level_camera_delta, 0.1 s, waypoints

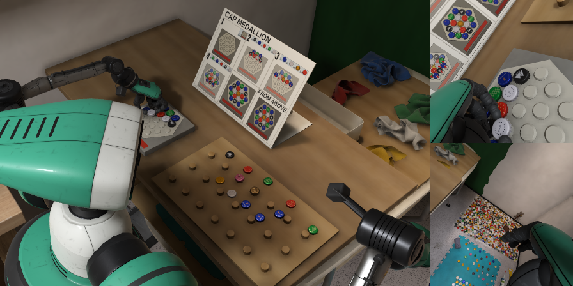R 297 688 410, 0 100 0, 82 0 57, 96, tips 15 -12 123, 21 106 124, 4 106 125, -13 107 122, -28 104 102. L -208 1021 1181, -2 100 -1, -98 -2 -18, 13, tips 17 -27 107, 18 -65 108, 6 -45 66, -10 -41 59, -22 -41 54. Base. Camera 1914, 0 70 71, 100 0 0

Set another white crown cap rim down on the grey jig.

R501499500500500500500 L500506500500500500496t499499499i501505498m500500500r500500500l500500500 B500500500
